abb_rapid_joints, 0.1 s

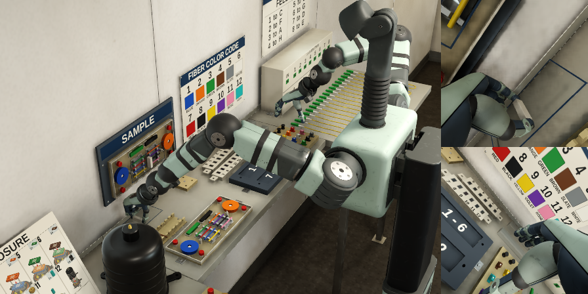R joints 160 64 30 135 58 10 -29, 429 -290 178, 0 0 -100, 100 0 0, 81, tips 13 -10 103, 18 89 104, 3 90 105, -11 90 102. L joints 116 11 -4 77 -6 -1 -10, 654 285 41, 3 0 -100, -100 0 -3, 18, tips 12 -19 104, 13 -62 106, 5 -37 56, -8 -34 50. Torso joints 793. Base. Camera -364 1410 1194, 46 -72 -52, -85 -52 -2
T_ROB_R: MoveAbsJ [160.3,63.6,29.9,135.0,58.5,9.6,-28.8], vmax, fine, tool0;
T_ROB_R: g_MoveTo 80.6;
T_ROB_R: Set_thumb [12.5,-10.3,103.3];
T_ROB_R: Set_index [17.8,89.0,104.3];
T_ROB_R: Set_middle [3.3,89.6,105.3];
T_ROB_R: Set_ring [-10.6,89.9,102.2];
T_ROB_L: MoveAbsJ [116.1,10.7,-3.8,76.7,-6.3,-0.6,-9.6], vmax, fine, tool0;
T_ROB_L: g_MoveTo 18.0;
T_ROB_L: Set_thumb [12.3,-18.9,104.4];
T_ROB_L: Set_index [13.0,-61.8,105.6];
T_ROB_L: Set_middle [5.5,-37.1,55.9];
T_ROB_L: Set_ring [-8.4,-34.0,50.5];
Set_torso [793.0];
Set_base [0.0,0.0,0.0];

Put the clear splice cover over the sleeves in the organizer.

T_ROB_L: MoveAbsJ [123.5,8.9,-3.9,91.1,-4.9,6.3,-9.2], vmax, fine, tool0;
T_ROB_L: g_MoveTo 3.5;
T_ROB_L: Set_thumb [13.5,-36.9,99.5];
T_ROB_L: Set_index [14.7,-42.8,100.9];
T_ROB_L: Set_middle [5.5,-37.1,54.3];
T_ROB_L: Set_ring [-8.4,-34.0,49.5];
